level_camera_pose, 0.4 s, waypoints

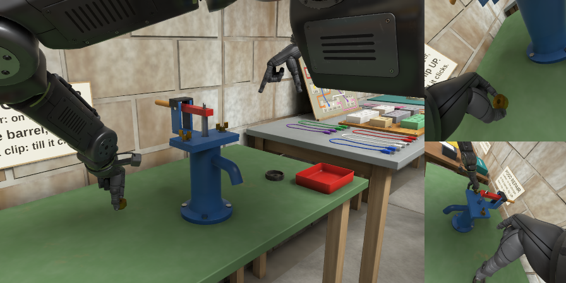R 175 102 859, 0 100 0, -99 0 13, 60, tips 12 -10 103, 13 88 104, 5 36 62, -8 34 55, -18 33 50. L -223 331 684, -1 100 1, 7 1 -100, 14, tips 13 -20 104, 14 -55 105, 6 -38 53, -8 -35 48, -18 -34 43. Base. Camera 414, -1 27 96, 100 2 0
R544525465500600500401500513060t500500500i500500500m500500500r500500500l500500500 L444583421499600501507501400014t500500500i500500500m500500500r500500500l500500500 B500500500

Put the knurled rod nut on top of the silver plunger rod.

R544526465500600500401500511060r500501498l499500499 L444555421500600500507500400001t501485496i502515495r500499499l500499499
